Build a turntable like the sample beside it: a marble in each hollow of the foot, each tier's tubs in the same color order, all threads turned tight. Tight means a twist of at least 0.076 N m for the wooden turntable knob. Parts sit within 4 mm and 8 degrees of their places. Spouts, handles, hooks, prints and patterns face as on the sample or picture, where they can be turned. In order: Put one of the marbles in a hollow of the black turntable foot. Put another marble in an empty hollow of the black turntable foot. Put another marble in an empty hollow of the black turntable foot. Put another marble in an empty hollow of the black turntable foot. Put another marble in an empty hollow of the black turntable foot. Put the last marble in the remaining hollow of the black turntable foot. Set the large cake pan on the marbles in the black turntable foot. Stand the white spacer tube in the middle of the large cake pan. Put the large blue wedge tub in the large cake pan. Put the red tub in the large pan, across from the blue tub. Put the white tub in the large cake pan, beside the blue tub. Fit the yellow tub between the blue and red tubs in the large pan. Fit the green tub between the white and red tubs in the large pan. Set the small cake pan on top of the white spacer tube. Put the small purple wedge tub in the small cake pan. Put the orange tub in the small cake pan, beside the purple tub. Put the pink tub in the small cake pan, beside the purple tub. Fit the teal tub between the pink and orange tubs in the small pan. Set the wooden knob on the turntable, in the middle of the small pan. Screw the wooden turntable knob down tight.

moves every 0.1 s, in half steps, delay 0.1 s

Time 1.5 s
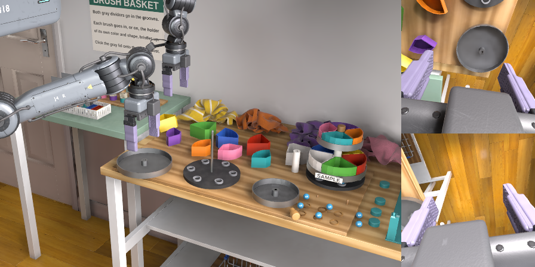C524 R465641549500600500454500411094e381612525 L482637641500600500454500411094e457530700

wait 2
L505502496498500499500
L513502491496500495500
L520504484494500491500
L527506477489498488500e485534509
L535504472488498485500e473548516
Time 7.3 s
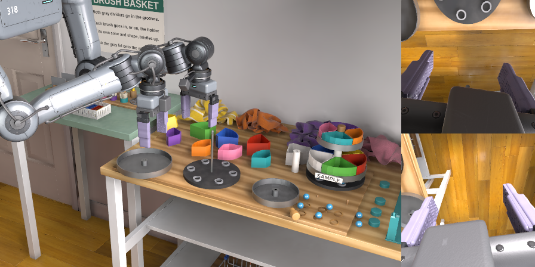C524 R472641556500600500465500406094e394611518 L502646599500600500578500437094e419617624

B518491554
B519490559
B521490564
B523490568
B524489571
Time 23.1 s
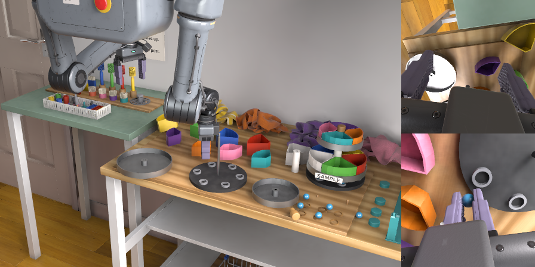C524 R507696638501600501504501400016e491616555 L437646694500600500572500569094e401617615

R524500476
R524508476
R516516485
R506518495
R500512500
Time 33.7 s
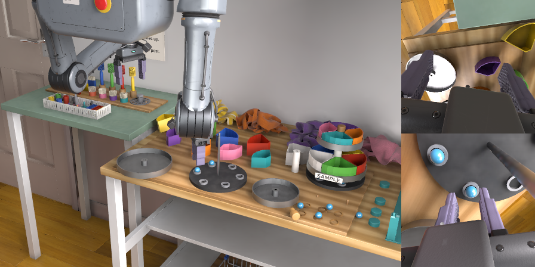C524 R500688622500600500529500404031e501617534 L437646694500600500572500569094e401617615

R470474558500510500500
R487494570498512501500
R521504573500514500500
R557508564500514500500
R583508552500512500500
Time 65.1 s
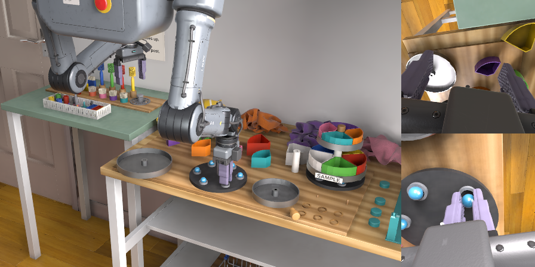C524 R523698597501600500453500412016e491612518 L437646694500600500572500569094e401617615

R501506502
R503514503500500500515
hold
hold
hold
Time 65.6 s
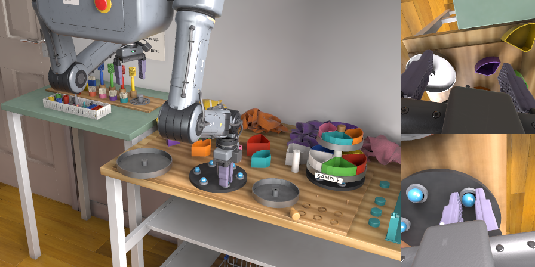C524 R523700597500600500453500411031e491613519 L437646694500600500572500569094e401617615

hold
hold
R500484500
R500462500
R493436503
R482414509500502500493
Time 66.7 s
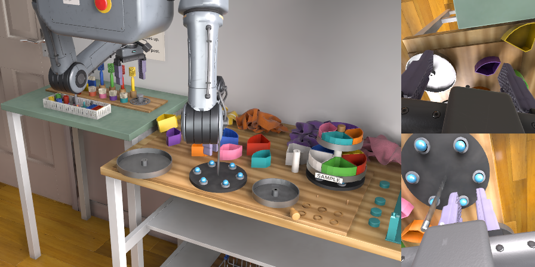C524 R506674607501600499442500419024e507613518 L437646694500600500572500569094e401617615

R415498563501522502500
R420500572501522502500
R427500582500522500500
R437500587498522501500
R446502592501522502500
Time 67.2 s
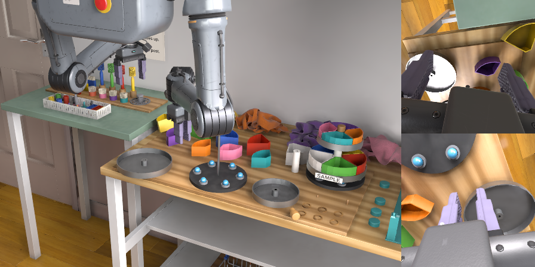C524 R487674626501600499427500432024e510617537 L437646694500600500572500569094e401617615

R452516590501520502500
R458534585501518502500
R467560568501516502500
R478576543500510500500e454488545
R489568519502504499500e474492526
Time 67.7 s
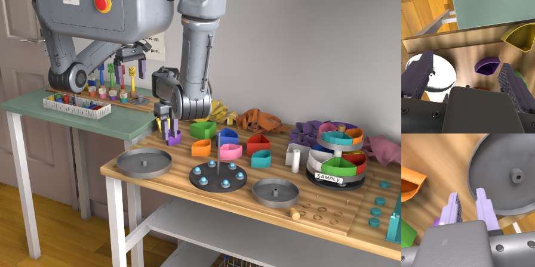C524 R474687648500600499416500446024e494615563 L437646694500600500572500569094e401617615

R498546507e489496509
R500524500e498500501
hold
hold
hold
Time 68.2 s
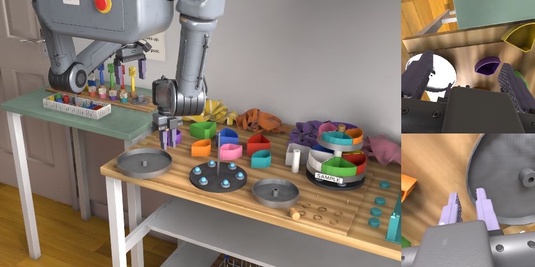C524 R474693649500600500416500446024e493615565 L437646694500600500572500569094e401617615

hold
Re510500500
Re517502499
R503500500e518502501
R503504500e514502502
R500512500
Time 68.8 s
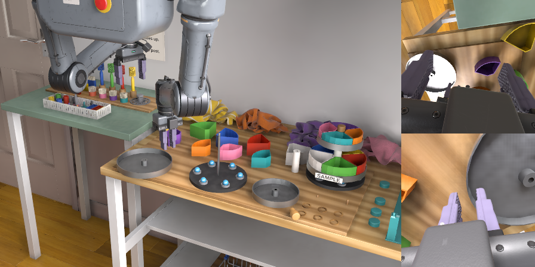C524 R474693649501600500416501446024e496615565 L437646694500600500572500569094e401617615

R500522500
R500536500
R502542499500500503500
R500532500
R500520500
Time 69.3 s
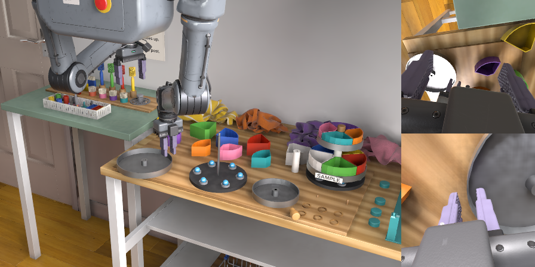C524 R474701649500600500416500446024e495615567 L437646694500600500572500569094e401617615

hold
hold
R501500502500500500476
hold
hold
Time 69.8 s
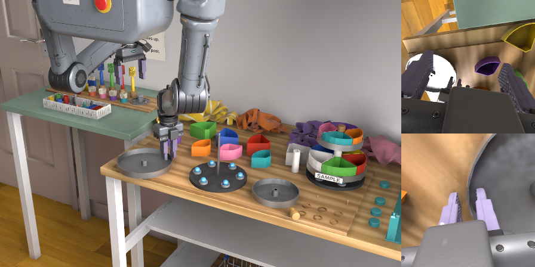C524 R474703649499600500416499446024e494614568 L437646694500600500572500569094e401617615

hold
hold
hold
hold
hold
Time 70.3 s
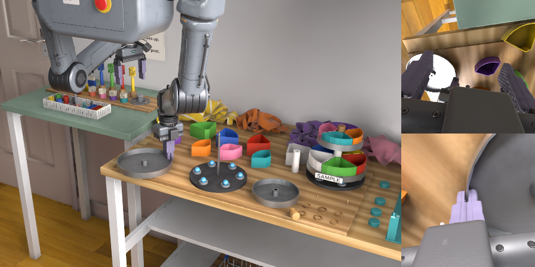C524 R474703649499600500416499446003e494614568 L437646694500600500572500569094e401617615

R500482500
R502462499500502500500
R509436495
R521414488498504501500
R539410479498510501500
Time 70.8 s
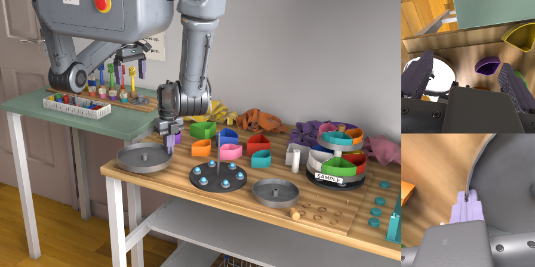C524 R476693649500600501415500447003e497616562 L437646694500600500572500569094e401617615

R559420471498514501500
R574432464500516500500
R581442460499518498500
R583448459497520500500
R583448459498520501500
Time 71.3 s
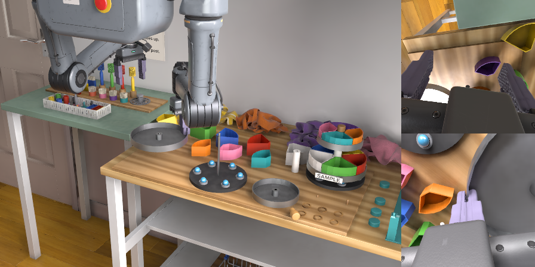C524 R492674640500600501409500458003e504617551 L437646694500600500572500569094e401617615

R583448456498518501500
R584448458498518501500
R584448461500520500500
R583448459500520500500
R584448458498520501500
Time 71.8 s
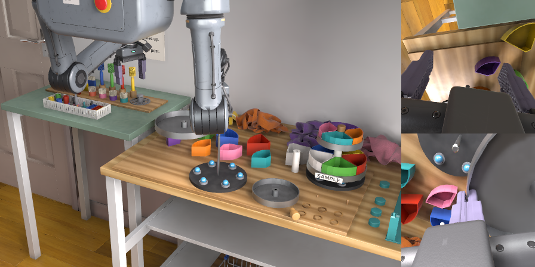C524 R517658628500600501403500477003e509617538 L437646694500600500572500569094e401617615

R584452458498518501500
R581464460500518500500
R574482464500516500500
R553520473498512501500
R533552484498508501500
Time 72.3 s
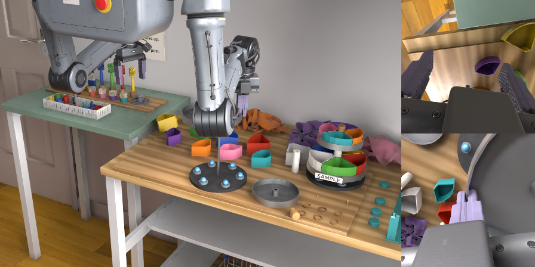C524 R537649617500600501400500492003e511617535 L437646694500600500572500569094e401617615

R515558493
R504542499
R500522500
hold
hold
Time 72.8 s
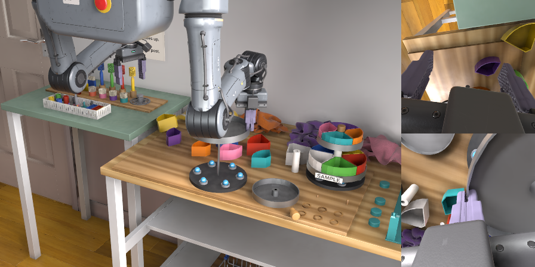C524 R542660615500600500400500496003e507617534 L437646694500600500572500569094e401617615

hold
hold
R498502501500502503500
R498508504
R498510504
R498508501
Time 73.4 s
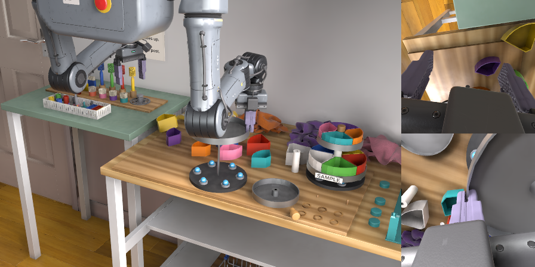C524 R542661615499600500400499496003e506617534 L437646694500600500572500569094e401617615

R499506498
R499508498501500502500
hold
hold
hold
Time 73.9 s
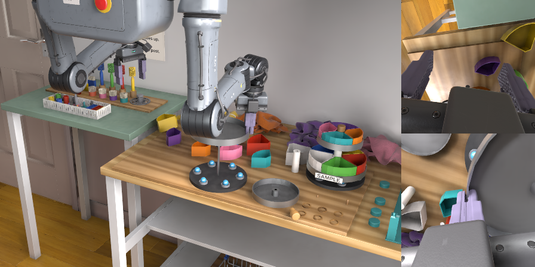C524 R542663616497600501400497496003e504617535 L437646694500600500572500569094e401617615

R500498500
R500492500
R502486499
R502484499
hold
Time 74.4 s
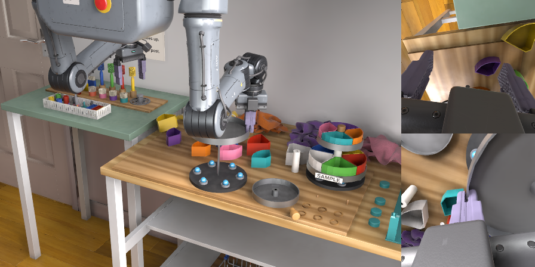C524 R542661615499600501400499496003e506617534 L437646694500600500572500569094e401617615

R498494501
hold
hold
R500506500
R500510500498498501500
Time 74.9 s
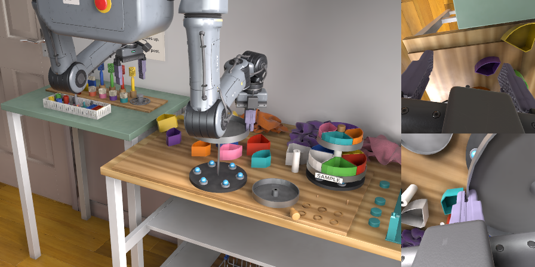C524 R542660616499600501400499496003e506617534 L437646694500600500572500569094e401617615

R500510500
R500508500
R500508500
R500506500
R500502500
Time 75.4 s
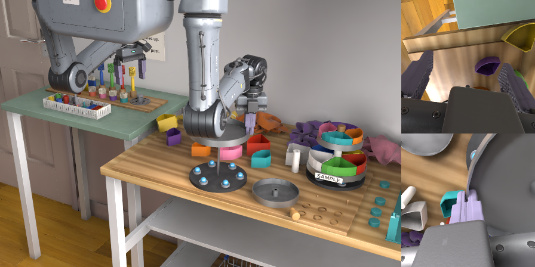C524 R542663615499600500400499495003e505617534 L437646694500600500572500569094e401617615

R500500500
hold
hold
R498502501
R498508501
R498510501
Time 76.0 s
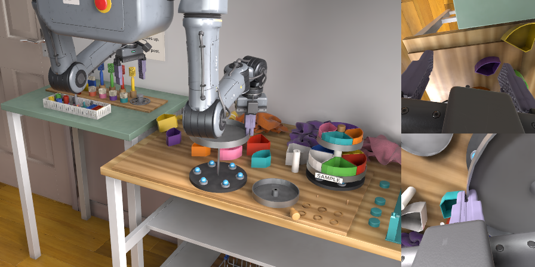C524 R542664616499600500400499496003e505617535 L437646694500600500572500569094e401617615

R500510500
hold
hold
hold
R500500497
R501498494
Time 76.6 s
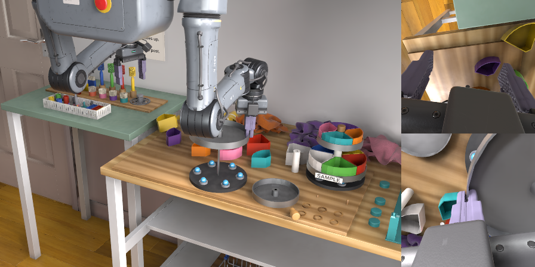C524 R542666616497600500400497495003e504617536 L437646694500600500572500569094e401617615

R502498499
R502498506
R498498504
R496498498
R500498497
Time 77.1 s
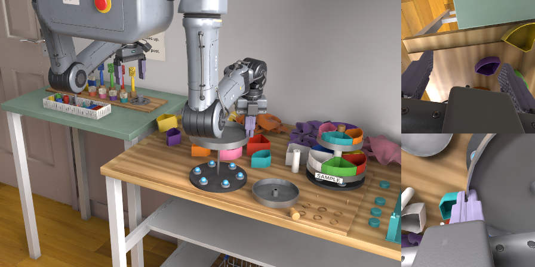C524 R542666616499600500400499495003e505617534 L437646694500600500572500569094e401617615

R504498499
R500498503
R495500504
R497502503
R500504500
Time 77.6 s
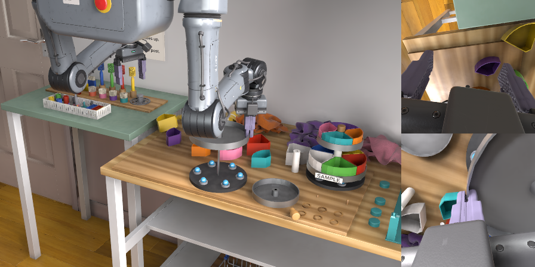C524 R542666616499600500400499495003e505617535 L437646694500600500572500569094e401617615

hold
hold
hold
R500514500
R500534500
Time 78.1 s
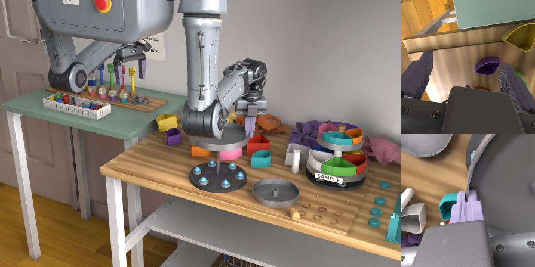C524 R542667616499600500400499495003e504617535 L437646694500600500572500569094e401617615

R499554498
R500568500
R498574501
R498570501
R498562501
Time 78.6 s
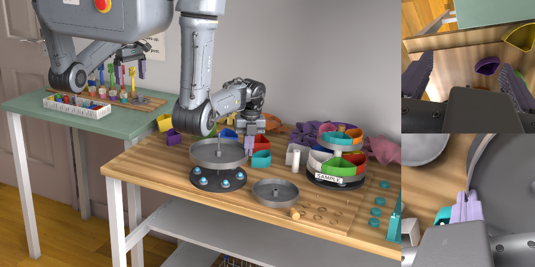C524 R542684616499600500400499495003e499617538 L437646694500600500572500569094e401617615

R500554500
R500536500
R498520501500500500521
R500508500
R500502500
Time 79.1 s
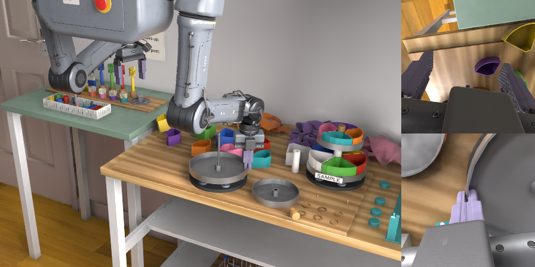C524 R542696616500600500400500495003e495617543 L437646694500600500572500569094e401617615

hold
hold
hold
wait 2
R500484500
R503464500
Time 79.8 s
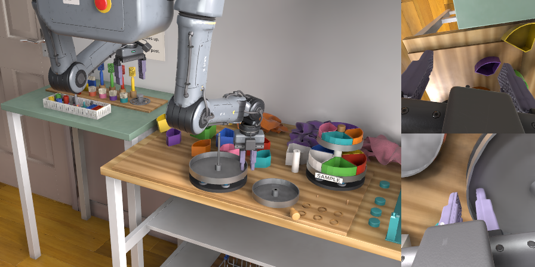C524 R542695616499600500400499495024e495617543 L437646694500600500572500569094e401617615

R511442501500494500500
R521430506500488500516
R540446511500480500500
R557470516500470500500
R565488520500466500500
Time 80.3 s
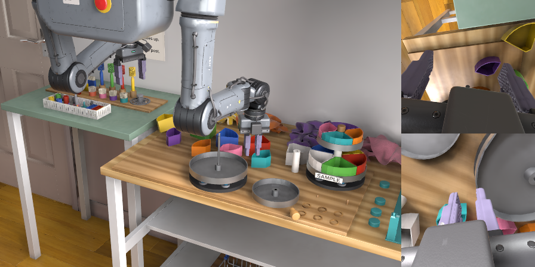C524 R547682617500600500401500486026e500617541 L437646694500600500572500569094e401617615

R568496520500464500500
R569500519500464500500
R570500520500464500500
R570500520502464499500
R568498520500464497500
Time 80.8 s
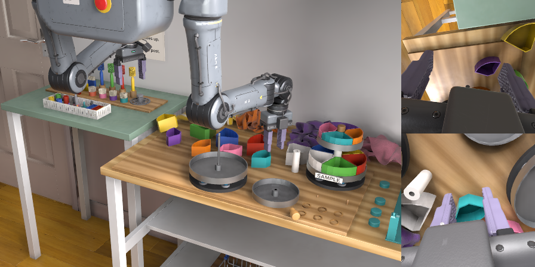C524 R568680623499600500413499450040e511617555 L437646694500600500572500569094e401617615

R566500518499466498500
R563500518500468500500
R547498514500476500500
R529498507502484499500
R514500504
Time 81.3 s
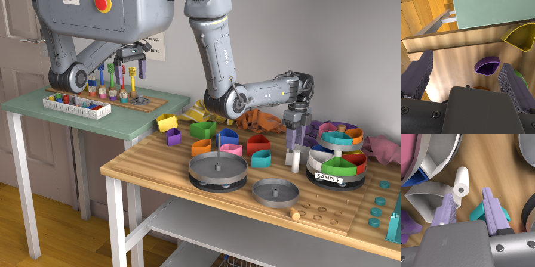C524 R583680628500600500431500428040e521614563 L437646694500600500572500569094e401617615

hold
R500500500500500500500
hold
R500502500
R500510500
R500522500
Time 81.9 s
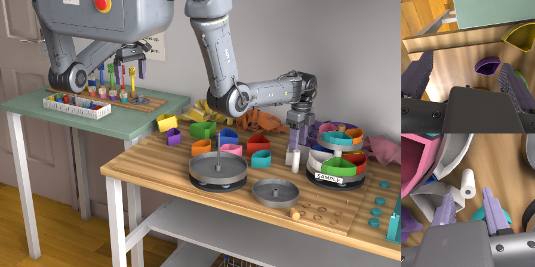C524 R585680628500600500432500426040e521614564 L437646694500600500572500569094e401617615

R500538500e513498500
R498546501
R500538500500500500500
R500526500
R500512500
